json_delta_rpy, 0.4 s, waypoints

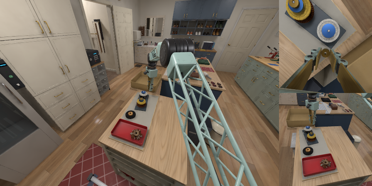R 939 464 134, 0 0 -100, 76 65 0, 31. Camera 61 243 719, 75 30 -59, 37 -93 0

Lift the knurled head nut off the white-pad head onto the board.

{"arm": {"position": {"x": 17.6, "y": -22.1, "z": -47.1}, "rotation": {"roll": 0.1, "pitch": -0.2, "yaw": -25.2}, "grip": 0.11}}
